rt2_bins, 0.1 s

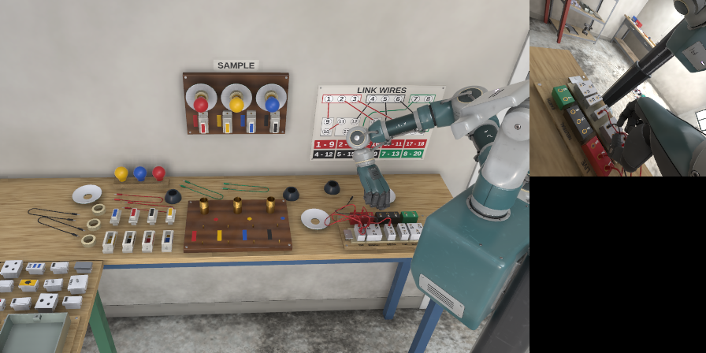R 417 -198 951, -5 5 -100, -98 19 6, 5, tips 18 32 106, 18 62 108, 6 44 74, -10 40 66, -22 39 60. Base. Camera -174 769 1916, 59 -51 -63, -63 -77 3

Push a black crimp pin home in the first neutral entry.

0 135 125 129 129 128 138 241 128 128 128 128 128 128 128 128 128 128 128 128 128 128 128 128 128 128
